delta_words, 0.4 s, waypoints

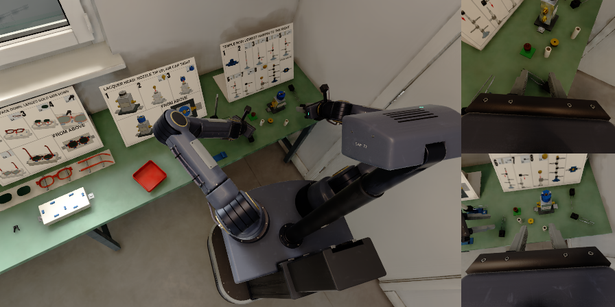R 432 983 736, -31 74 60, 89 0 46, 42. L 214 1132 723, 43 71 56, 79 0 -61, 40. Base. Camera 1949, 10 89 45, 99 -11 0

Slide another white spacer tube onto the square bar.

R right 0 tipaway 0 L right 78 down 37 away 58 ccw 8 B500500500
